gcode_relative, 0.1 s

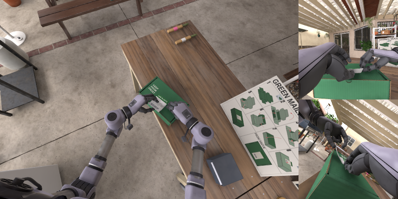R 469 -18 86, 37 56 -74, 41 62 67, 0, tips 15 46 122, 21 54 126, 5 51 125, -11 40 65, -27 38 59. L 448 63 123, 35 -73 -58, -81 6 -58, 28, tips 15 -25 124, 22 -69 125, 5 -68 125, -11 -40 66, -27 -38 59. Base. Camera 213 17 811, 35 11 -93, 31 -95 0

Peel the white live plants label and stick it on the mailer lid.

T1 M100 (ring) 0.0 0.0 -1.0
T2 G91 G1 X0.0 Y0.0 Z0.0 A0.0 B0.0 C0.0 S21.2
T2 M100 (thumb) 0.0 -2.1 0.0
T2 M100 (index) -0.2 2.3 0.0
T2 M100 (middle) 0.0 2.9 0.1
